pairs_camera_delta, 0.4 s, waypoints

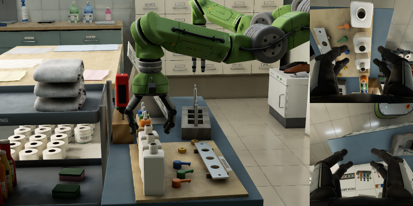R 184 -151 1922, 1 97 26, -9 26 -96, 56, tips 18 -41 147, 18 31 147, -18 31 147, -18 -31 147. L -10 63 1196, 1 96 27, -100 2 -3, 71, tips 18 47 147, 18 -40 146, -18 -40 146, -18 40 146. Base. Camera 519, -1 -97 -26

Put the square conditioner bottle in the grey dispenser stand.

R: position x=+0 y=+1 z=+1 grip=-21 thumb thumb_x=+0 thumb_y=+12 thumb_z=+0 index index_x=+0 index_y=-8 index_z=+0 middle middle_x=+0 middle_y=-8 middle_z=+0 ring ring_x=+0 ring_y=+8 ring_z=+0 | L: position x=-1 y=+9 z=-15 rotation rx=-0.5 ry=-5.3 rz=-1.3 grip=+1 thumb thumb_x=+0 thumb_y=-3 thumb_z=+0 index index_x=+0 index_y=-4 index_z=+0 middle middle_x=+0 middle_y=-4 middle_z=+0 ring ring_x=+0 ring_y=+4 ring_z=+0 | base forward=+0 left=+0 turn_left=+0.0
